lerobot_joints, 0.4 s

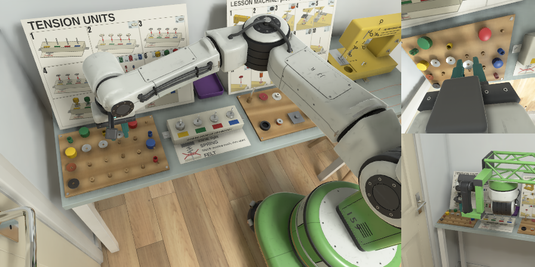R joints 84 87 -101 96 86 -79 100, 741 -395 51, 0 0 -100, -100 -4 0, 24. Torso joints 371. Base. Camera 722 42 704, -26 -49 -83, -95 30 12
{"j1.pos": 84.4, "j2.pos": 87.1, "j3.pos": -100.9, "j4.pos": 96.2, "j5.pos": 85.8, "j6.pos": -79.3, "j7.pos": 99.8, "grip.pos": 26, "t1.pos": 370.7, "forward.pos": 0.0, "left.pos": 0.0, "turn_left.pos": 0.0}

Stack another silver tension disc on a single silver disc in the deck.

{"j1.pos": 95.0, "j2.pos": 91.0, "j3.pos": -99.5, "j4.pos": 108.3, "j5.pos": 88.1, "j6.pos": -80.6, "j7.pos": 100.8, "grip.pos": 20, "t1.pos": 369.8, "forward.pos": -0.2, "left.pos": -0.1, "turn_left.pos": 0.0}
